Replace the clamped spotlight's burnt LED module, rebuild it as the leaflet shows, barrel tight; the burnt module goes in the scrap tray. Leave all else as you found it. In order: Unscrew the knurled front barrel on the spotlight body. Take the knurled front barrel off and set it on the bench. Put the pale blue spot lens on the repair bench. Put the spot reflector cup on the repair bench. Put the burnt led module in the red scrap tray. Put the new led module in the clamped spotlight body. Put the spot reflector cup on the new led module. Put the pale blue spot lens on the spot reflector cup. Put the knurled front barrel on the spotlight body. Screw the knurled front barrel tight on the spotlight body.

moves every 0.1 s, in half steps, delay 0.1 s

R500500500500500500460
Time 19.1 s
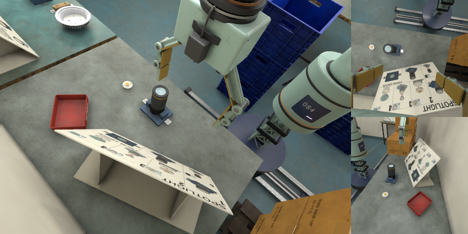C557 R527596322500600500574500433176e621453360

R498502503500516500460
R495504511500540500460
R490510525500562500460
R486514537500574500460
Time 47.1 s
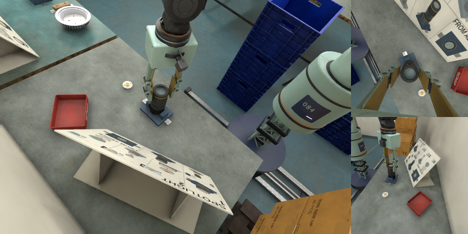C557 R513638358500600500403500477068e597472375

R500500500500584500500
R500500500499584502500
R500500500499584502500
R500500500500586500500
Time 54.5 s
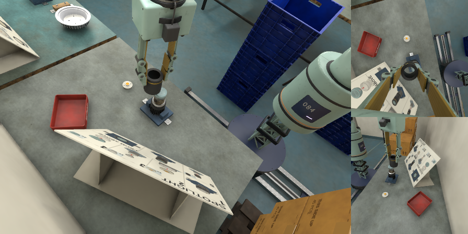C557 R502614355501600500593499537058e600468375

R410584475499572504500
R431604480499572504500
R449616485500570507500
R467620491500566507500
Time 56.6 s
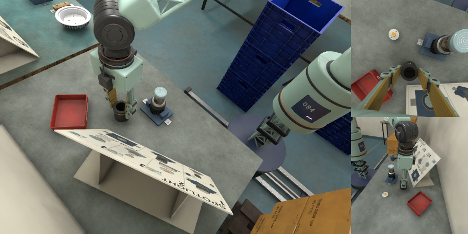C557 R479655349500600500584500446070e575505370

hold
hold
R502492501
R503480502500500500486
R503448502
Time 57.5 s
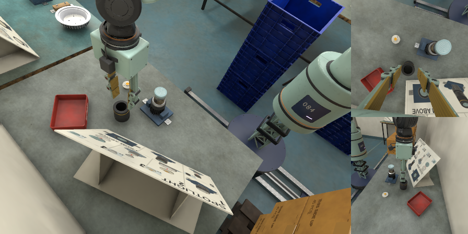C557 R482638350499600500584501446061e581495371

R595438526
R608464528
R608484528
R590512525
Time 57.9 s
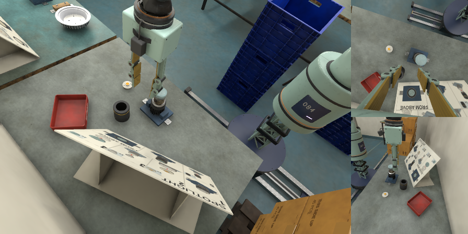C557 R499627355498600499584502446061e595474374

R565532520
R535546510
R513542502
R503524500
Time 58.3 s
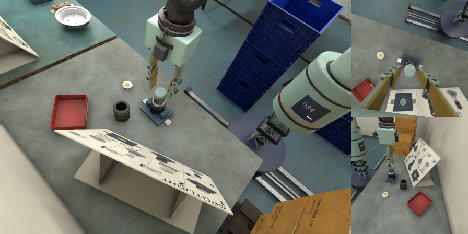C557 R513631358498600499584501446061e600468376

R500510500
hold
hold
R498494499
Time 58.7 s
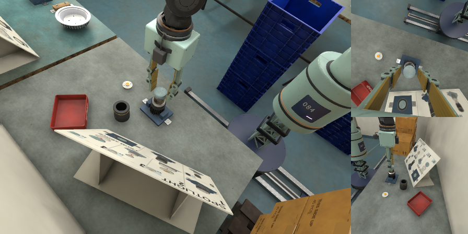C557 R513635358500600500584500446061e598470376

R497488498
R497488498
hold
hold
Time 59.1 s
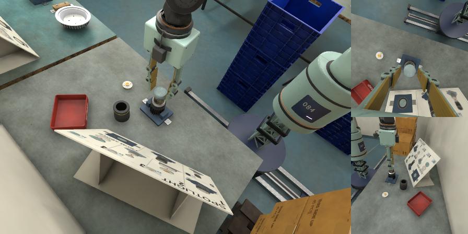C557 R512633358500600500584500446061e599469376

R500500500500500500460
R500500500500500500460
R500500500500500500460
R500500500500500500460
R500500500500500500460
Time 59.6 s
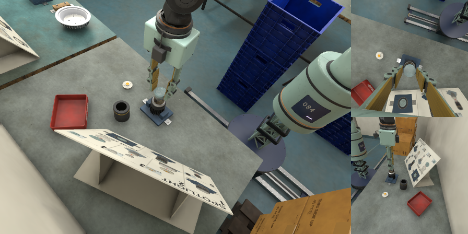C557 R512633358500600500584500446044e599469376

R500500500500500500490
R500500500500500500490
R500500500500500500490
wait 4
R500492500
R500480500
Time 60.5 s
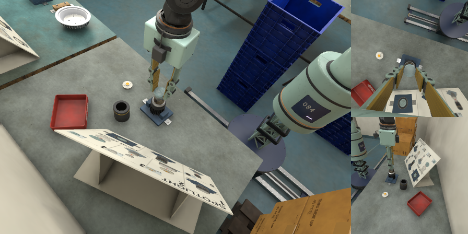C557 R512633358500600500584500446043e599469376

R499464494
R496456485
R488468459
R479492433
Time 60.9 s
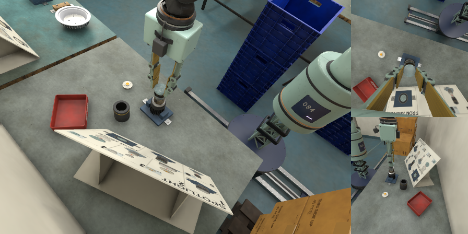C557 R512625356499600500584500446043e601466376

R470532412
R471560407
R474588422
R483606441
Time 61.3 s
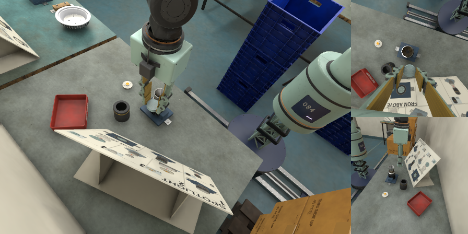C557 R506632339502600501584499446043e597475366

R490616466
R494614481
R499596492
R500572497
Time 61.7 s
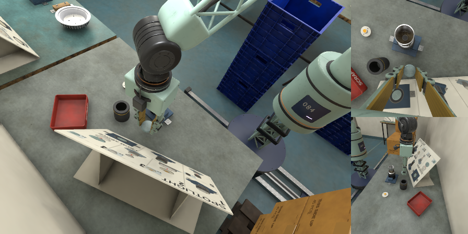C557 R504652333501600501584499446043e587489358

R500544500
R499526502
hold
R500502500
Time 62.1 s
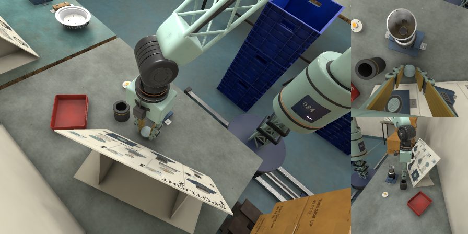C557 R504663332500600500584500446043e584495357

hold
hold
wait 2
R500502500500500500517
hold
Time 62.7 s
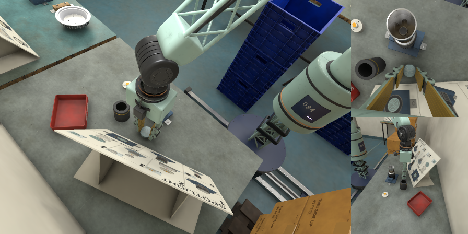C557 R504663332500600500584500446043e584495357

hold
hold
hold
hold
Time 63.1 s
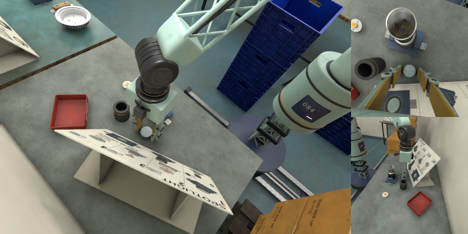C557 R504663332500600500584500446061e584496357

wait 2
R500484500
R502464501
R502434504
R503414507
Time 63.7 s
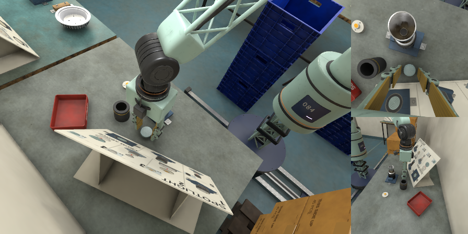C557 R504662332500600500584500446061e585493358

R506396516
R509390531
R516400553
R522416572
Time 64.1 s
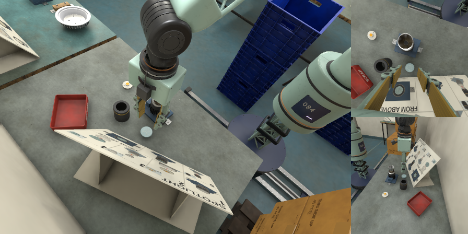C557 R505640336499600500584501446061e593480362

R529442587
R529468590
R523506574
R515534551
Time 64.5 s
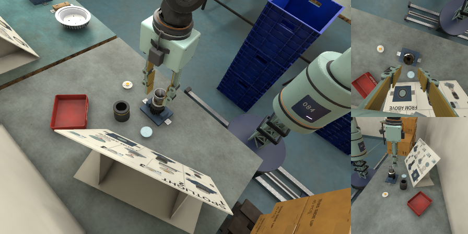C557 R511627352498600499584501446061e601468373

R505548523
R501542508
R500524500
hold
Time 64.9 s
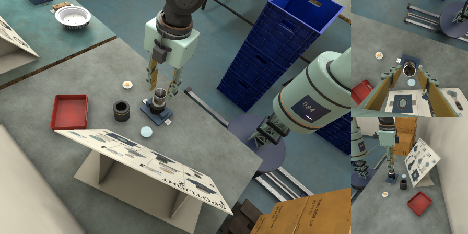C557 R513634358500600499584500446061e598470376

hold
hold
hold
R500500500500500500460
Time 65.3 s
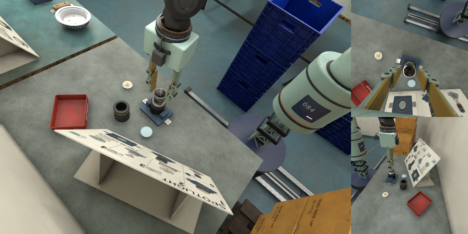C557 R513636358500600500584500446061e597471375

R500500500500500500460
R500500500500500500460
R500500500500500500460
R500500500500500500490
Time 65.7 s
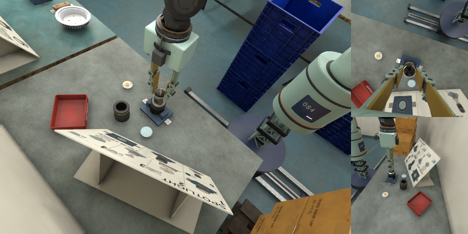C557 R513636358500600500584500446044e597471375

R500500500500500500490
R500500500500500500490
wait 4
R500492500
R501480498
R504462495
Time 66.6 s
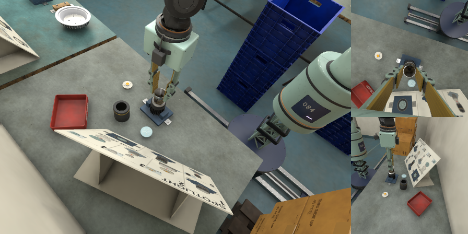C557 R513635358500600500584500446044e598471375

R509454484
R527464455
R545486427
R558512406
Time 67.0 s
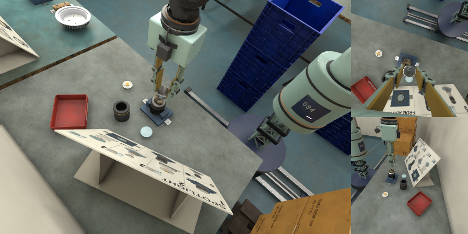C557 R516627352499600499584500446044e602466374

R561532401
R555558409
R546580422
R531600446
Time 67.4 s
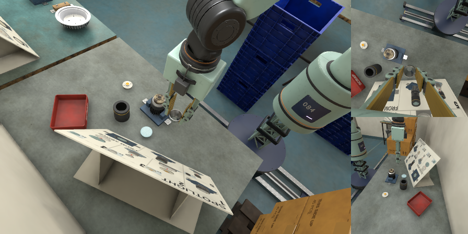C557 R528635333499600501584501446044e606465361

R519606467
R509594484
R504574495
R502544501
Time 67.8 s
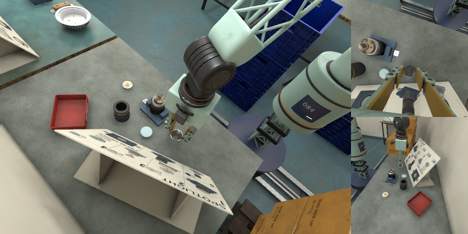C557 R531655326501600501584500446044e599476353

R500524503
R500508503
hold
hold
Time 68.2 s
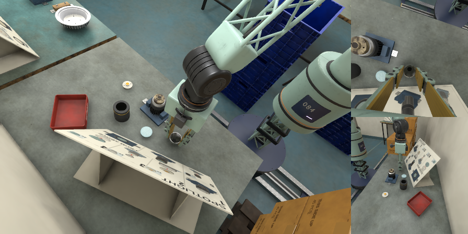C557 R531660327500600500584500446044e597480352

R500502500500500500517
hold
hold
hold
hold
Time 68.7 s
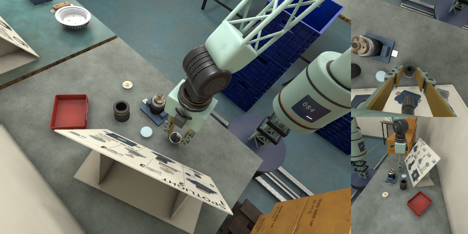C557 R531660327500600500584500446047e596480352

hold
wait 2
R500482500
R499462502500500500496
R495430506
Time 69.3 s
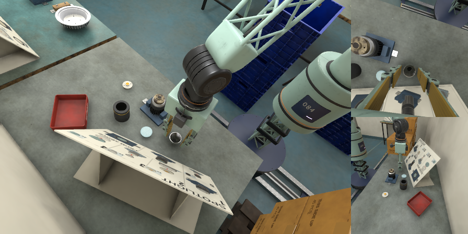C557 R531658327500600500584500446061e597480352

R489412515
R477404535
R465412559
R449434581
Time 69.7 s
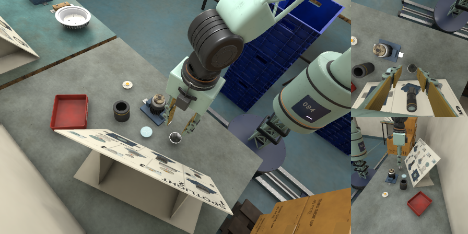C557 R529643330499600500584501446057e603470357

R444456595
R438480600
R442500594
R458528568
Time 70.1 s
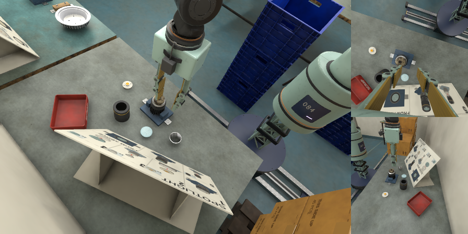C557 R517632351500600499584499446057e602467370

R475552541
R490560517
R496548505
R501526498
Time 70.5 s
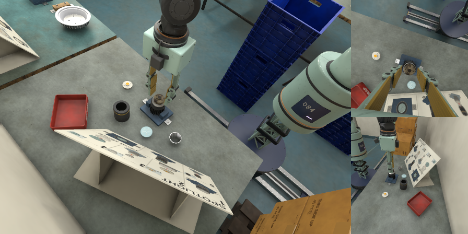C557 R513641358501600499584499446057e595473376

hold
R500500500
hold
R500502500500500500460
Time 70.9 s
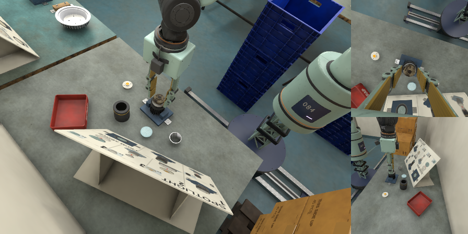C557 R513643358500600500584500446057e594475375

R502500501500500500460
R500500500500500500460
R500500500500500500460
R500500500500500500490
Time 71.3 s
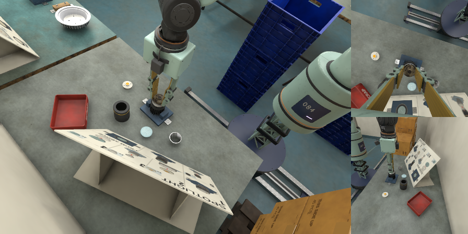C557 R513643358500600500584500446041e594475375

R500500500500500500490
R500500500500500500490
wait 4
R500492500
R500484500
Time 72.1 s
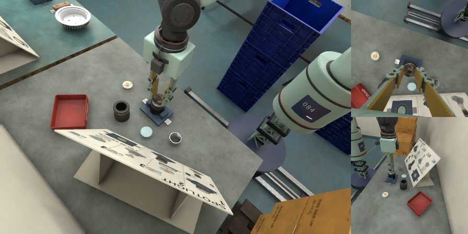C557 R513643358500600500584500446040e594475375

R500474500
R500472500
R500482500
R500494500
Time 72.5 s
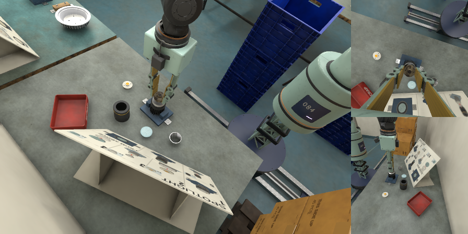C557 R513639358500600500584500446040e596472375

hold
hold
B500499500
B500493500
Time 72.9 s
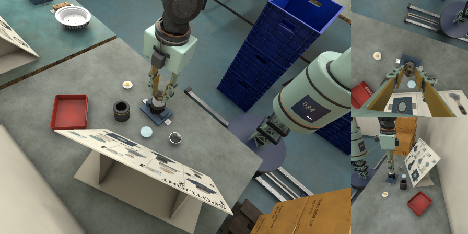C557 R513638358500600500584500446040e596472375

B500481500
B500466500
B499453500
B499444500
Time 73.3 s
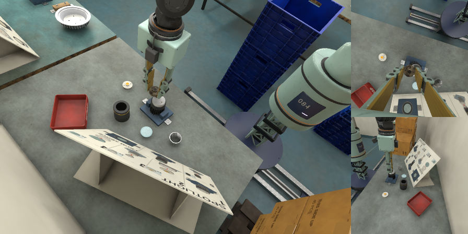C557 R508638363499600500584501446040e592472379

B500440500
B500440499
B499444499
B500453500
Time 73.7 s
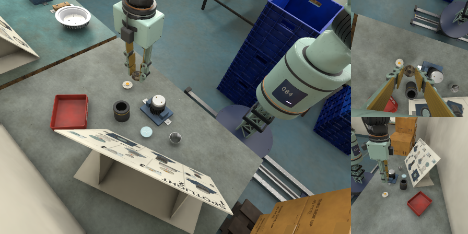C557 R488638381500600500584500446040e574472396

B500464500
B500478500
hold
hold
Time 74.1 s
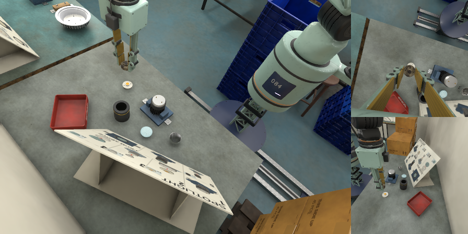C557 R478638391501600499584499446040e562472407

hold
R500500500502500501500
hold
hold
